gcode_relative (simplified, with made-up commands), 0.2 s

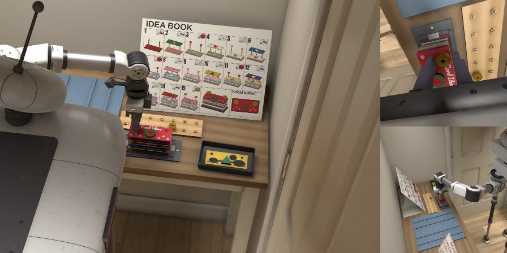R 659 -174 88, 0 0 -100, 100 -1 0, 32. Base. Camera -738 -356 1434, 72 1 -69, 8 -99 7

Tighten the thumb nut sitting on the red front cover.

G91 G1 X0.0 Y0.0 Z0.0 A0.0 B0.0 C0.0 S9.7
